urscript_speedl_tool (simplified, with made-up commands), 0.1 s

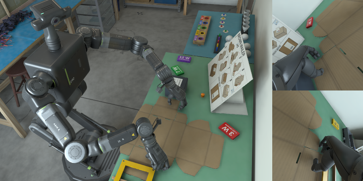R 3 1024 522, -25 96 -9, 76 14 -64, 29, tips 16 17 107, 16 78 108, 6 44 75, -10 40 66, -21 39 60. L 136 1006 871, -12 99 6, -89 -14 44, 44, tips 15 -17 124, 24 -77 125, 6 -77 126, -10 -40 66, -21 -39 60. Base. Camera 1825, -6 70 71, 100 9 0

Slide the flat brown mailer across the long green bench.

right: speedl(in_tool([-0.020, -0.076, 0.016, 0.00, 0.00, 0.00]), a=5)
right: rq_move(179)
right: set_thumb([0.000, 0.000, 0.000])
right: set_index([0.000, 0.000, 0.000])
right: set_middle([0.000, 0.000, 0.000])
right: set_ring([0.000, 0.000, 0.000])
right: set_little([0.000, 0.000, 0.000])
left: speedl(in_tool([-0.001, 0.065, 0.009, 0.00, 0.00, 0.00]), a=5)
left: rq_move(136)
left: set_thumb([0.000, 0.000, 0.000])
left: set_index([0.000, 0.000, 0.000])
left: set_middle([0.000, -0.001, -0.010])
left: set_ring([0.000, 0.000, 0.000])
left: set_little([0.000, 0.000, 0.000])
set_base([0.000, 0.000, 0.00])
